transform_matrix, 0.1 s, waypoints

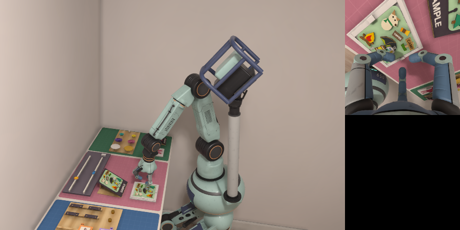R 306 58 49, 3 -14 -99, 23 -96 14, 32, tips 0 -26 134, 21 12 133, -20 11 133. Base. Camera 495 1226 1004, -22 -88 -43, -98 19 11
matrix: 0.972 0.233 0.030 0.306 0.235 -0.962 -0.137 0.058 -0.003 0.140 -0.990 0.049; gripper: 0.032; thumb: 0.000 -0.026 0.134; index: 0.021 0.012 0.133; middle: -0.020 0.011 0.133
base: 0.000 0.000 0.000

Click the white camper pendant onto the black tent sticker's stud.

matrix: 0.972 0.232 0.030 0.307 0.234 -0.963 -0.133 0.058 -0.002 0.136 -0.991 0.049; gripper: 0.031; thumb: 0.000 -0.023 0.133; index: 0.020 0.011 0.133
